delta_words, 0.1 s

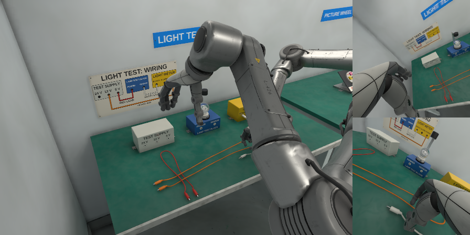R 325 735 905, -12 99 -7, -50 0 87, 8, tips 17 33 122, 18 68 124, 7 46 80, -11 44 71. L 12 324 562, 0 100 0, 68 0 -73, 104, tips 9 10 133, 25 -112 135, 7 -113 135, -11 -113 131. Base. Camera 777, -2 52 85, 100 4 0

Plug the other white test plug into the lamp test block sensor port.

R left 15 down 17 near 16 open 1t500500500i500499500m500500500r500500500 L tipaway 0 B500500500
